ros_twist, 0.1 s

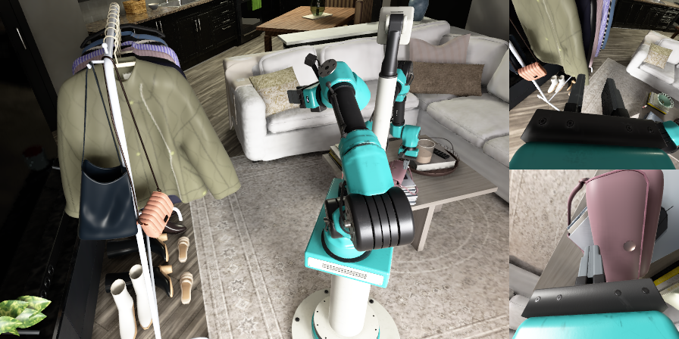R -155 -693 219, -1 20 -98, 99 -13 -4, 0. L 209 135 941, 87 -40 -27, -42 -91 -1, 29. Camera -84 1087 1360, 35 -75 -56, -92 -38 -7

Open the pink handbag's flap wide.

right_twist: {linear: {x: 0.193, y: -0.028, z: 0.004}, angular: {x: 0.01, y: 0.23, z: 0.03}}
right_gripper: {position: 0.000}
left_twist: {linear: {x: -0.001, y: 0.000, z: 0.000}, angular: {x: 0.00, y: 0.00, z: 0.00}}
left_gripper: {position: 0.030}
